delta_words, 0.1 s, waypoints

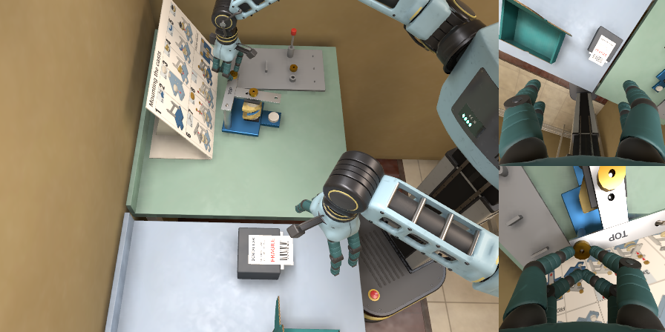R -44 996 857, 0 100 -1, -47 -1 -88, 18, tips 18 -17 130, 19 18 131, -19 5 126, -19 -5 126. L 157 754 260, 0 100 0, -43 0 90, 112, tips 19 66 131, 19 -66 131, -19 -66 131, -19 66 131. Camera 1139, 2 88 47, 100 -2 0

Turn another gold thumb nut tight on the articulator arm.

R right 3 up 1 away 4 cw 13 close 15t500525488i499460474m500477484r500522485 L right 0 tipaway 0
